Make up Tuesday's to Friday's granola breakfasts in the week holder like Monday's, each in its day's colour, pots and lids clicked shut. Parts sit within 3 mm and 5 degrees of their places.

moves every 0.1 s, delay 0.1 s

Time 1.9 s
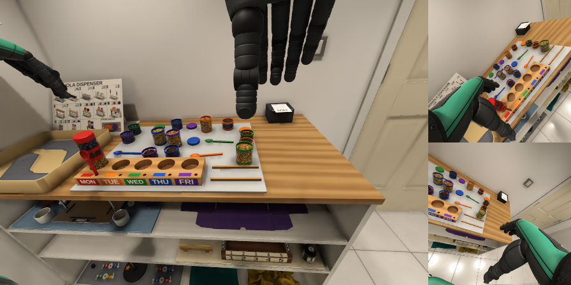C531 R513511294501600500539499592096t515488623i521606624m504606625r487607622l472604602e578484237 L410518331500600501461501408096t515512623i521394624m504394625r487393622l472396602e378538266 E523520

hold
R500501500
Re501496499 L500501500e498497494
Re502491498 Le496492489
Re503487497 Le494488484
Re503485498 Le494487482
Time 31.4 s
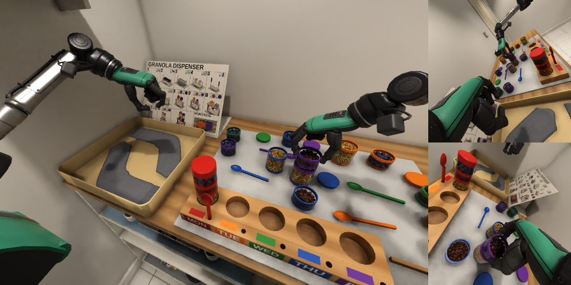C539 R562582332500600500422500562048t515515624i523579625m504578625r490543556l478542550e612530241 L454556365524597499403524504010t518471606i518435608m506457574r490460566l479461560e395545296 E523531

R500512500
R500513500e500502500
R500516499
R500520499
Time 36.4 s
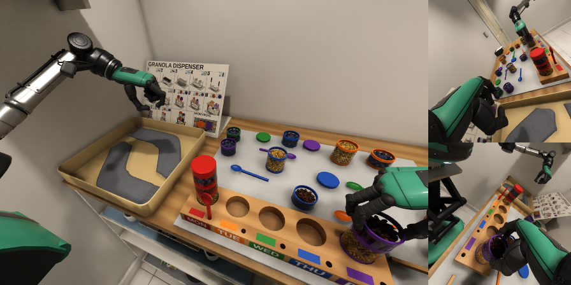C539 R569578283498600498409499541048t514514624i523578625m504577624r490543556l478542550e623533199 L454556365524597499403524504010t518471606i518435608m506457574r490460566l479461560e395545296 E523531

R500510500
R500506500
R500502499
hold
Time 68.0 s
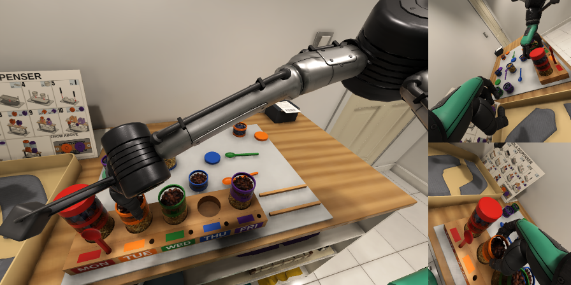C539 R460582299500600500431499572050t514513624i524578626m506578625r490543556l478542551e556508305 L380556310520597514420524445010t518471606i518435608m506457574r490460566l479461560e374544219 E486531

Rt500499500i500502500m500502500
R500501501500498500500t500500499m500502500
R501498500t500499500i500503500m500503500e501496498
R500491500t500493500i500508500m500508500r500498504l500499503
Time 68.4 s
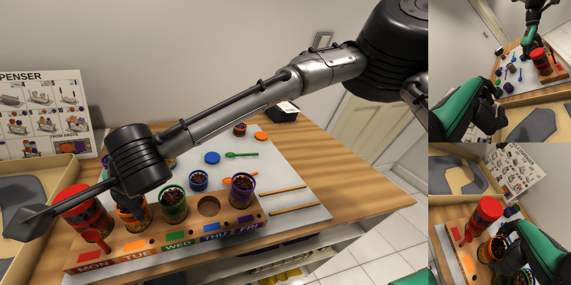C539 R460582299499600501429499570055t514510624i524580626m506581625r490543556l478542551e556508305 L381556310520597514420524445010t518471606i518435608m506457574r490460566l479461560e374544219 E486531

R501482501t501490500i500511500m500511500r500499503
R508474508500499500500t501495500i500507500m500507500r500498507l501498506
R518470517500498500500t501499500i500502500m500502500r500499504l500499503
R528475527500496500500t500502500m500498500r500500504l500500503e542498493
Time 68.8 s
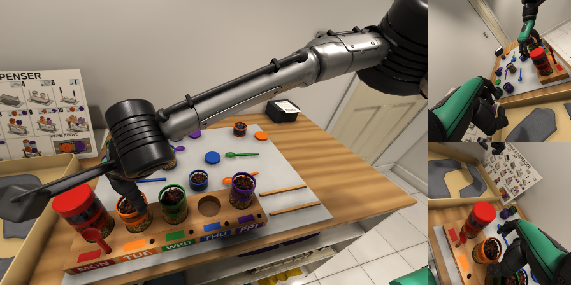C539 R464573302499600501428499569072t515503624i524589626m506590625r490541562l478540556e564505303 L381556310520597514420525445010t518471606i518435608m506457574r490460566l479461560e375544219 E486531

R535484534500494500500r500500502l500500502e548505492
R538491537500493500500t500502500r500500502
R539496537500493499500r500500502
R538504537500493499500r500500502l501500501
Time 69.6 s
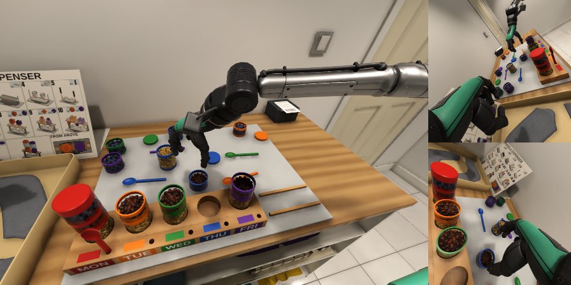C539 R491577329500600500417500555068t515505624i524589626m506588625r490540566l479539559e594518296 L380556310520597514420524445010t518471606i518435608m506457574r490460566l479461560e374544219 E486531

R508533508500497499500
R503525503
R501516501
R501508500
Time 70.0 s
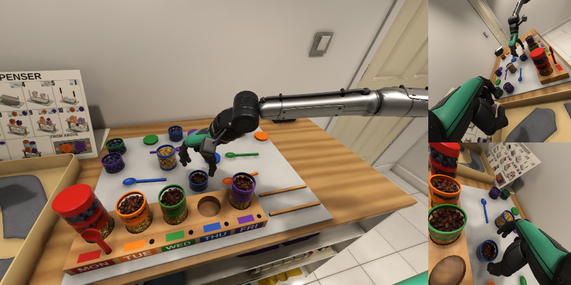C539 R494588331501600499415501553068t515505624i524589626m506588625r490540566l478539560e595522297 L380556310520597514420524445010t518471606i518435608m506457574r490460566l479461560e374544219 E486531

hold
hold
hold
R499506499
R499513499
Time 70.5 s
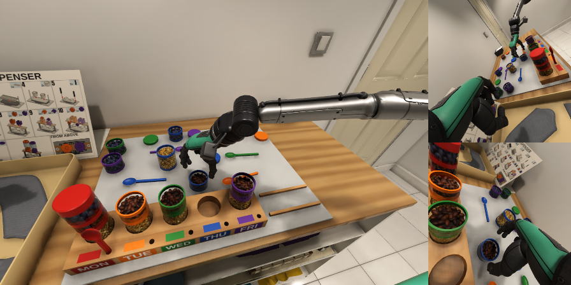C539 R494589331501600500415501553068t515505624i524589626m506588625r490540566l478539560e595523297 L380556310520597514420524445010t518471606i518435608m506457574r490460566l479461560e374544219 E486531

R499520500
R499522500e496507504
R499519500e497503503
R500512499
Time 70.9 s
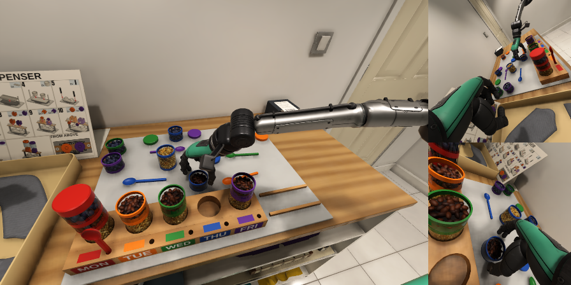C539 R493597331501600500415501553068t515505624i524589626m506588625r490540566l478539560e593526299 L381556310520597514420524445010t518471606i518435608m506457574r490460566l479461560e374544219 E486531

R500505499
R500502499
R500500500
hold
Rt500504500m500497500
R500500500500499500500t500510500i500493499m500492500
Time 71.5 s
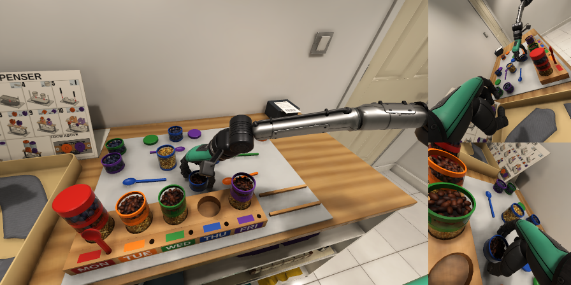C539 R493600331501600500415501553068t515505624i524589626m506588625r490540566l478539560e592526299 L380557310520597514420524445010t518471606i518435608m506457574r490460566l479461560e374544219 E486531

R500500500500498500500t500513500i500490499m501488500
Rt500512500i500489500m501488500
R500499500501498500500t500498500i500488500m500499500
Rt500509499i499496500m500495499
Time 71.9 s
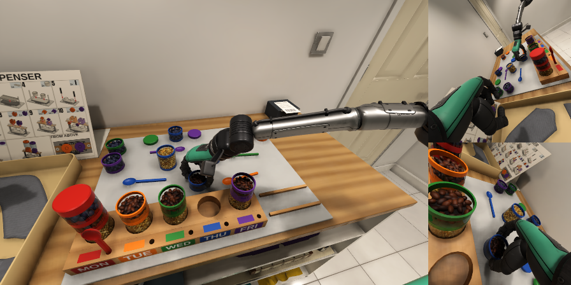C539 R493600331501600500414501551052t515513624i524580625m507580626r490540566l478539560e593526299 L380556310520597514420524445010t518471606i518435608m506457574r490460566l479461560e374544219 E486531

R501498500500499500500t502531494i498489498m499486496r500500497l501501498
R500491500t505550483i497481496m499478493
R498481501t506552479i497476494m499475491r500500497l501501497
R491469506t506552478i497472493m500472490r500500497
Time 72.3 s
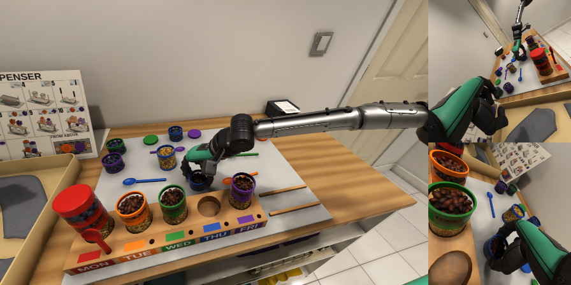C539 R493599331501600500413500550049t515515624i524579625m506579625r490540564l479539558e593526299 L380556310520597514420524445010t518471606i518435608m506457574r490460566l479461560e374544219 E486531

R483460512r500500497l500500498
R474459519500501500500r500500497l500500498
R467463523t504551478i498472493r500500497l500500498e469484511
R463469526500501501500e462487513
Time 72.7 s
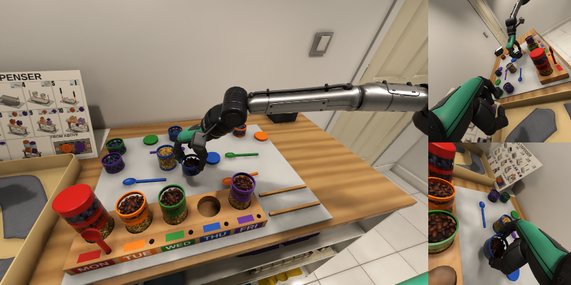C539 R487585336501600500414500550049t516516624i524579625m506579625r490540561l479540555e588521301 L380556310520597514420524445010t518471606i518435608m506457574r490460566l479461560e374544219 E486531

R462473527r500501497l500501498e461491512
R465479524501501501500e463495510
R471487520e468499508
R481497514r500501499l500501498e478501505
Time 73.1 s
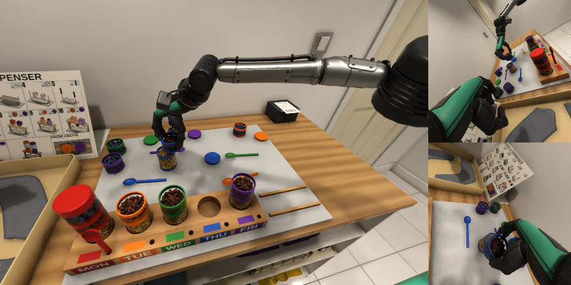C539 R471573347500600500414500551048t515516624i525579625m507579625r490541557l478541553e569517307 L380557310520597514420524445010t518471606i518435608m506457574r490460566l479461560e374545219 E486531

R489503509
R496504504501501500500
Rr499501499
hold
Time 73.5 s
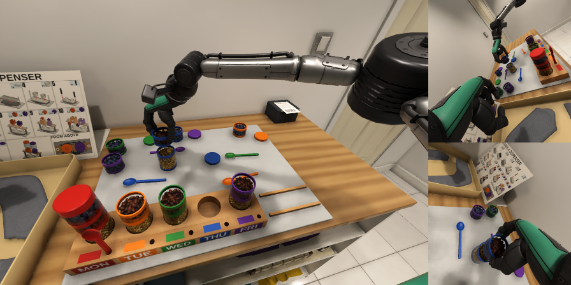C539 R467574351500600500415500552048t515516624i525579625m507579625r490542557l478542551e566518307 L380557310520597514420524445010t518471606i518435608m506457574r490460566l479461560e374544219 E486531

R500500499
R500501500
R500508500
R500516500
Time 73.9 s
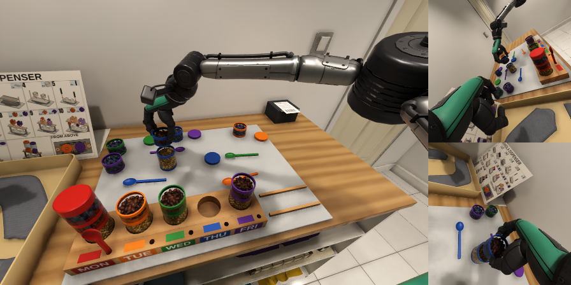C539 R467574351500600501415500552048t515516624i525579625m507579625r490542556l478542551e566518308 L380557310520597514420524445010t518471606i518435608m506457574r490460566l479461560e374545219 E486531

R500520499
R501519500
R500514500
R500512500
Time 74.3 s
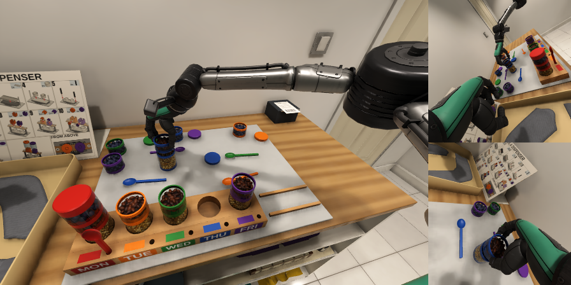C539 R467581351500600501415500552048t515516624i525579625m507579625r490542556l478542551e565521308 L380557310520597514420524445010t518471606i518435608m506457574r490460566l479461560e374545219 E486531

R500512499
R500514499
R501519500499500500500e499504501
R501523500e499505501
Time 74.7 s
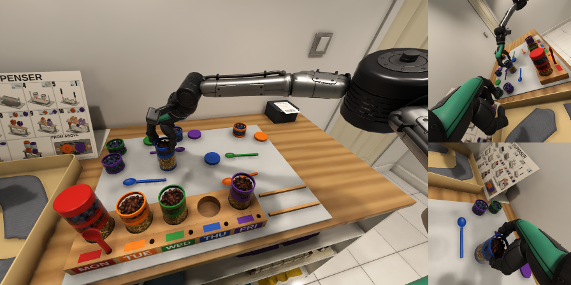C539 R466584351499600502415499552048t515515624i525579625m507579625r490542556l478542551e565523309 L380557310520597514420524445010t518471606i518435608m506457574r490460566l479461560e374545220 E486531

hold
hold
R502515500
R502509500
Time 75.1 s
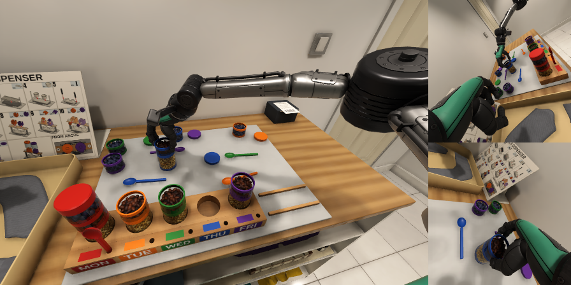C539 R466585352498600502415498552048t513515624i525578625m507579625r490542556l478542551e565522310 L380556310520597514420524445010t518471606i518435608m506457574r490460566l479461560e374545220 E486531

R501502500
R501494499
R502490499
R501488500
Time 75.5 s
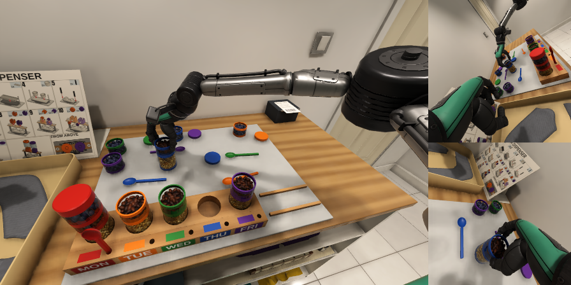C539 R467583350500600500415500552048t514515624i525578625m507579625r490542556l478542551e566521308 L381557310520597514420524445010t518471606i518435608m506457574r490460566l479461560e375544219 E486531

R500492499
hold
R500499500
hold
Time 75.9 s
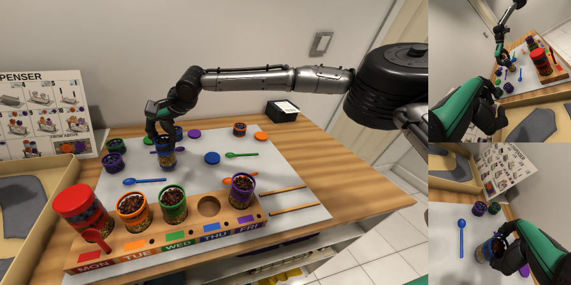C539 R467581350500600500415500552048t514515624i525578625m507579625r490542556l478542551e566521308 L380556310520597514420524445010t518471606i518435608m506457574r490460566l479461560e374544219 E486531

hold
hold
R500490499
R499481498
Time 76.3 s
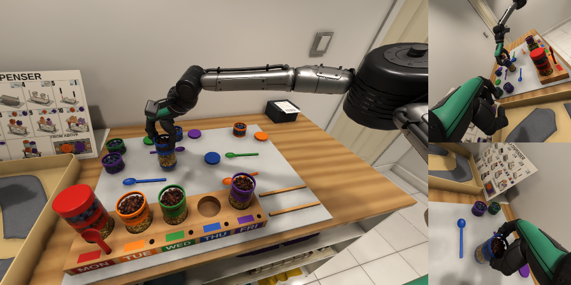C539 R467580350500600500415500552048t514515624i525578625m507579625r490542556l478542551e566521308 L380556310520597514420524445010t518471606i518435608m506457574r490460566l479461560e374544219 E486531

R497468494500502500500e499484496 Le500500500
R494460488500503500500e497478494
R488455479500504500500e495474492
R484458470500504500500e491475492
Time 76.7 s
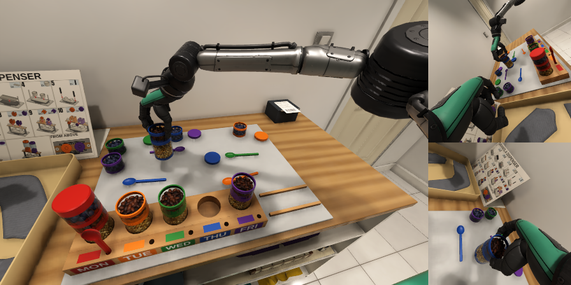C539 R465567347500600500416499555048t514515624i525578625m507579625r490542556l478542551e565515307 L380556310520597514420524445010t518471606i518435608m506457574r490460566l479461560e374544219 E486531

R480462465500505500500e487474491
R479467462500505500500e484475490
R477470460500505500500
R476475458499505499500
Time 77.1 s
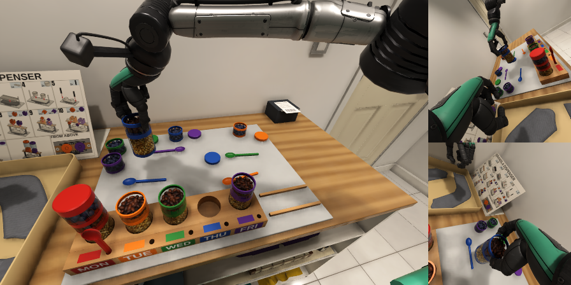C539 R455550331499600501421499561048t514515624i525578625m507579625r490542556l478542551e559502302 L381556310520597514420524445010t518471606i518435608m506457574r490460566l479461560e374544219 E486531

R475476457499506500500
R475478456499506500500
R475479455500505500500e474478483
R475480455500505500500e472479481
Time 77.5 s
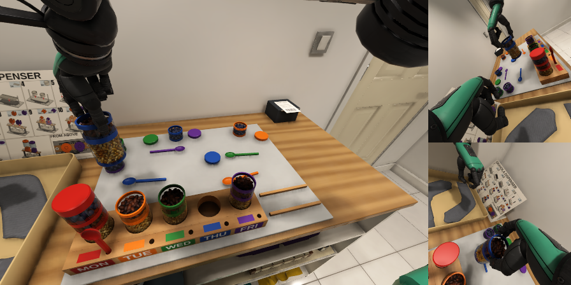C539 R445542313500600500426500568048t514515624i525578625m507579625r490542556l478542551e549494296 L381556310520597514420524445010t518471606i518435608m506457574r490460566l479461560e374544219 E486531

R475482456500505500500e472481480
R476484458499505500500e472485480
R479488463
R483492469500502500500
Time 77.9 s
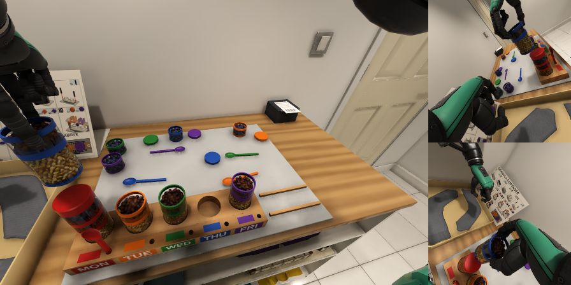C539 R435535296500600500431500572048t514515624i525578625m507579625r490542556l478542551e537487289 L381556310520597514420524445010t518471606i518435608m506457574r490460566l479461560e375544219 E486531

R489499479
R493502487
R497503494
hold
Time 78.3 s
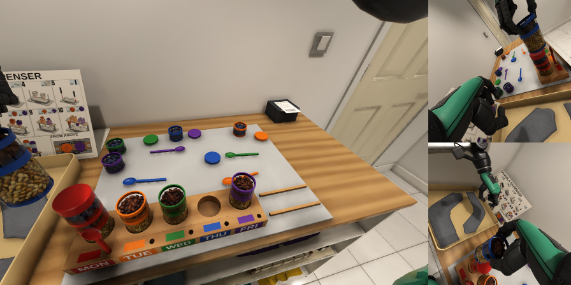C539 R431535290500600500432500573048t514515624i525578625m507579625r490542556l478542551e533486286 L381556310520597514420524445010t518471606i518435608m506457574r490460566l479461560e375544219 E486531

R501500500
hold
hold
B500495500
B500485500
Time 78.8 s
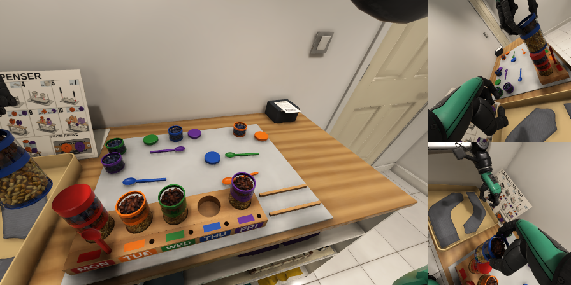C539 R431536290500600500431500573048t514515624i525578625m507579625r490542556l478542551e534486286 L381556310520597514420524445010t518471606i518435608m506457574r490460566l479461560e375544219 E486531

B500472499
B500461499
B501451499
B501442499
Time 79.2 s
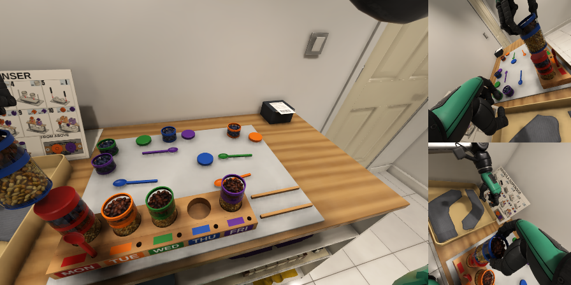C539 R431536290500600500431500573048t514515624i525578625m507579625r490542556l478542551e536486287 L381557310520597514420525445010t518471606i518435608m506457574r490460566l479461560e378544220 E486531

B501436499
B501433499
B501432498
B501433498
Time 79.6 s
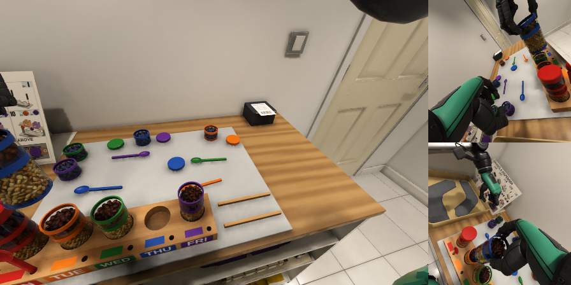C539 R431536290500600500431500573048t514515624i525578625m507579625r490542556l478542551e537486287 L381556310520597514420524445010t518471606i518435608m506457574r490460566l479461560e378544220 E486531

B501437499
B501443499
B500451499
R497500499 B500462499
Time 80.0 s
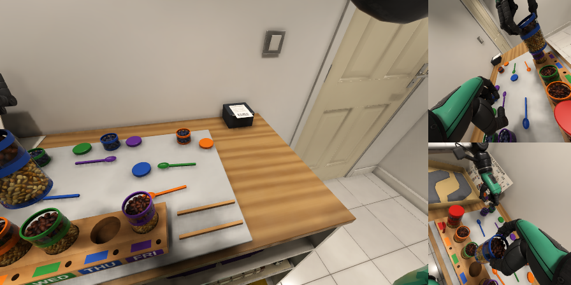C539 R431535290499600500431500573048t514515624i525578625m507579625r490542556l478542551e535486286 L380556310520597514420524445010t518471606i518435608m506457574r490460566l479461560e376544219 E486531

B500474500
B501486500
hold
hold
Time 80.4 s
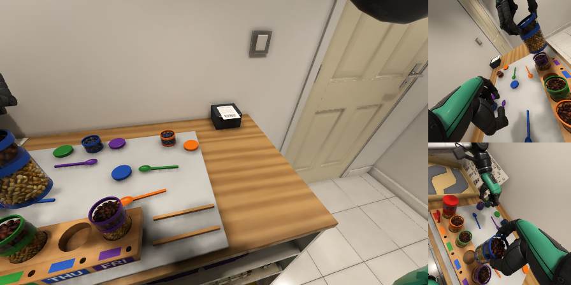C539 R431535290499600500431499573048t514515624i525578625m507579625r490542556l478542551e532486286 L380556310519597514420524445010t518471606i518435608m506457574r490460566l479461560e373544219 E486531

hold
hold
hold
hold
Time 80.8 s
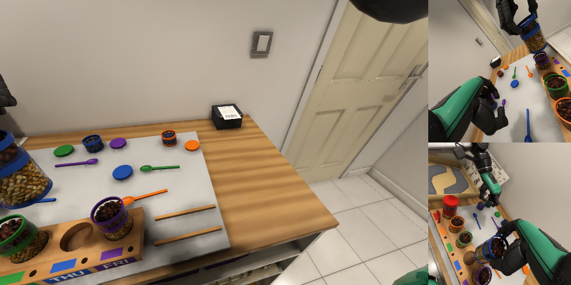C539 R431536290500600500431500573048t514515624i525578625m507579625r490542556l478542551e533486286 L381556310520597514420525445010t518471606i518435608m506457574r490460566l479461560e375544219 E486531

hold
hold
R500508499
R500518499e498510509
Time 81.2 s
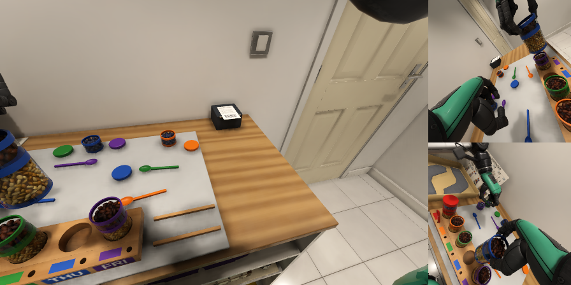C539 R431536290499600500431500573048t514515624i525578625m507579625r490542556l478542551e533487286 L381556310520597514420524445010t518471606i518435608m506457574r490460566l479461560e375544219 E486531

R500532499e495522519
R499542499e491534525
R498549499e490537524
R497550498500499499500e488540521
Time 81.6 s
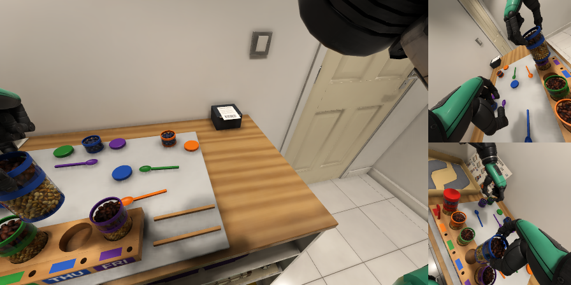C539 R431548290500600500431500573048t514515624i525578625m507579625r490542556l478542551e531495293 L380556310520597514420524445010t518471606i518435608m506457574r490460566l479461560e374544219 E486531

R498544497e490539518
R499537497e493534514
R500525499e495523508
R500517499e498515505
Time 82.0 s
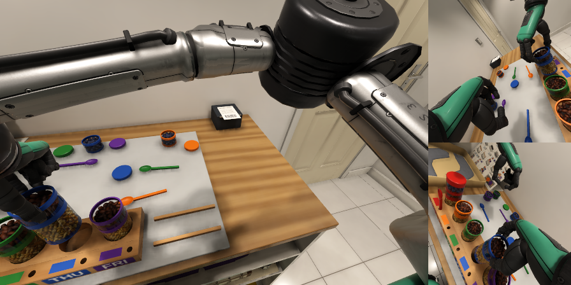C539 R430568289500600500431500572048t514515624i525578625m507579625r490542556l478542551e527512301 L381556310520597514420524445010t518471606i518435608m506457574r490460566l479461560e375544219 E486531

hold
R500502500
hold
hold
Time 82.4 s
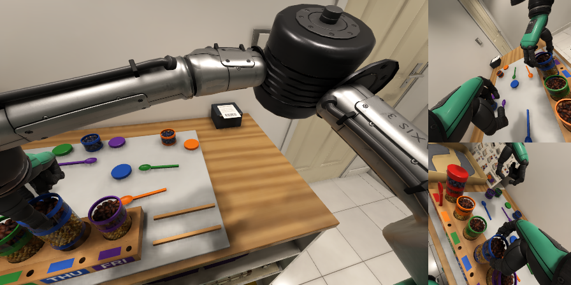C539 R430570289500600500431500572048t514515624i525578625m507579625r490542556l478542551e527513301 L381555309520597514420524445010t518471606i518435608m506457574r490460566l479461560e375544219 E486531

hold
R501504502500500501500
R501510504501500502500e503512506 Le501500500
R501513503501500502500e501517506
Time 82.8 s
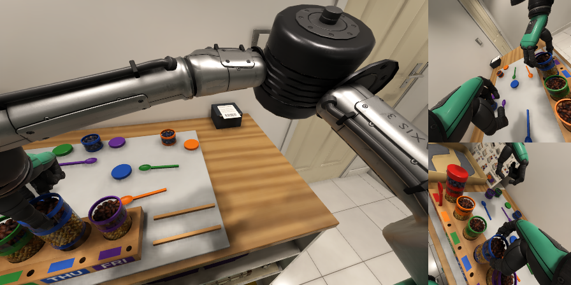C539 R430571289500600500431499572048t514515624i525578625m507579625r490542556l478542551e527515302 L381556309520597514420524445010t518471606i518435608m506457574r490460566l479461560e375544219 E486531

R500511501e500517505
R501510500e501513504
R500506500e500512503
R500503500
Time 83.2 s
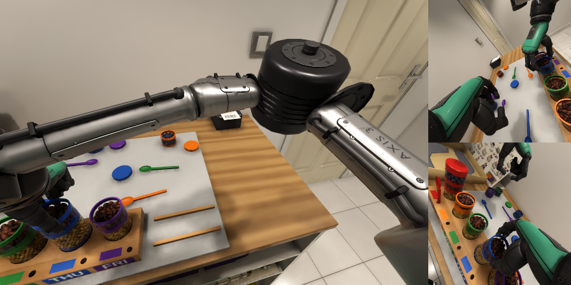C539 R430577290498600501431498572048t514515624i525578625m507579625r490542556l478542551e527522304 L381557310520597514420524445010t518471606i518435608m506457574r490460566l479461560e375545219 E486531

hold
hold
R500504499
R500509499e499512502
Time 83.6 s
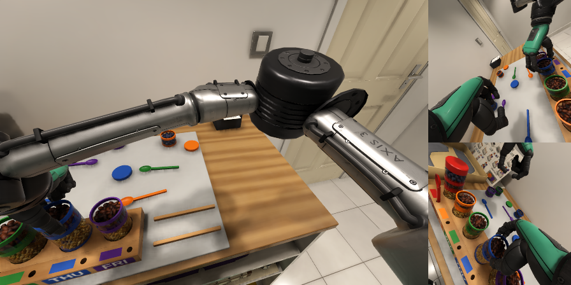C539 R430578290498600501431498572048t514515624i525578625m507579625r490542556l478542551e527523304 L380556310520597514420524445010t518471606i518435608m506457574r490460566l479461560e375545219 E486531

R500511499e500516503
R501510500e501515503
hold
hold
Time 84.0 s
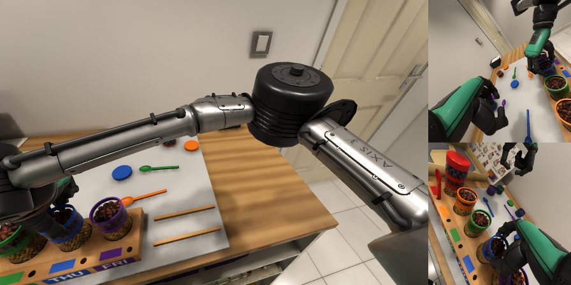C539 R430582290498600501431498572048t514515624i525578625m507579625r490542556l478542551e527528305 L381556310520597514420524445010t518471606i518435608m506457574r490460566l479461560e375545219 E486531

R500500500
hold
Rt508552479r500501500
Lt500503505i499496506m500500504
Lt500514514i498483515m499498521
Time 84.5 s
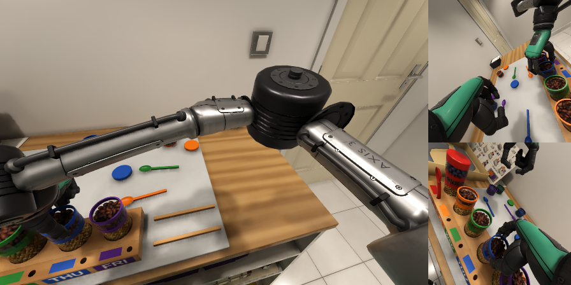C539 R430582290498600501431498572048t514515624i525578625m507579625r490543556l478542551e527528305 L380556310520597514420524445010t518471606i518435608m506457574r490460566l479461560e375545219 E486531

Lt500528518i500470517m498477542
Lt500535512i507466509m500445545
Lt499527503i504479501m500446528
Lt497515498i506490498m502459508
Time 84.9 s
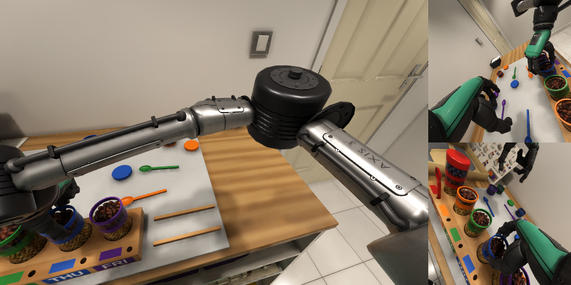C539 R430582290498600501431498572048t515515624i525578625m507578625r490543556l478542551e527528305 L380556310520597514420524445078t518503625i520400626m505422623r490460566l479461560e375545219 E486531

hold
hold
hold
Rt505553478m499473490 Lm500499500
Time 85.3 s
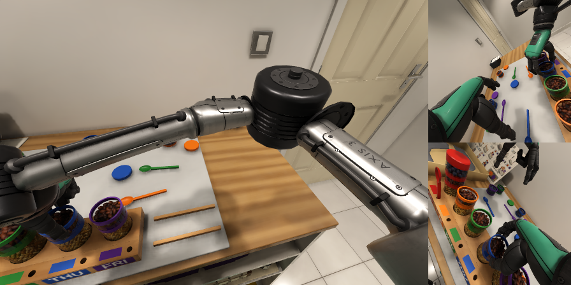C539 R430582290498600501431498572048t515515624i525578625m507578625r490543556l478542551e527528305 L381556310520597514420524445096t515512623i524394624m506394625r490460566l479461560e375545219 E486531

hold
hold
hold
R500500500500499500500t505548482i496476494m499475491 L504503507t500496501i500503501m500501500
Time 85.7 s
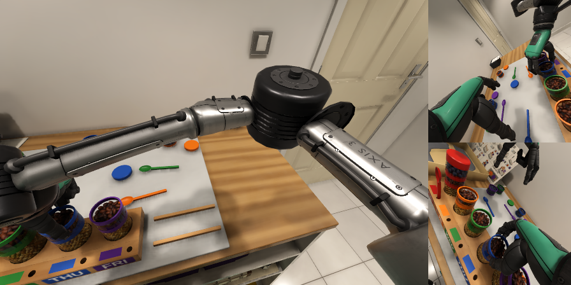C539 R430582290498600501431498572048t514515624i525578625m507579625r490543556l478542551e527528305 L380556310520597514420524445096t515512623i524394624m506394625r490460566l479461560e375545219 E486531

Rt502523496i498489499m499488498 L507507516500498500500t500488501i500511501m500507500e501502510
R500500500500498500500t500499500i501500500m500500501 L513512528498494501500t500483501i500516501m500512500e503504515
Ri501501500m500501500 L516516537497489502500i500513500m500512500
R501501500500498500500t500499500i500502500m501502500 L520518541496485502500t500494500i500504500m500511500
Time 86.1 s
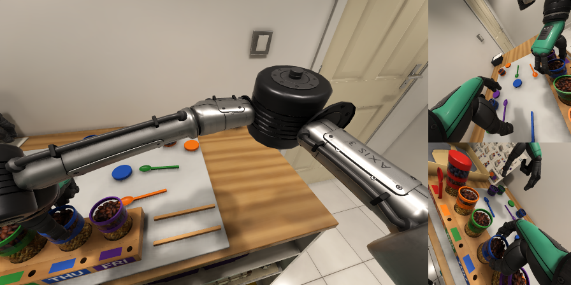C539 R430582290498600502429498571053t514512624i526579625m506580626r490543556l478542551e527528305 L385561320518597513424522438074t515497624i524410625m506405625r490460566l479461560e376547225 E486531

R501499500t500499500i500502500m500502500 L520519542496482502500i500502500m500505500
R501491500t500498500i500504500m500504500 L520518542496481503500t500498500i500502500m500501500
R502481501t501492500i499509500m500509500r500498503l500498504 L519519542496481503500t500499500i500502500m500502500
R513474506t501492500i499510500m500510500r500499503l500499503 L520519542496482503500
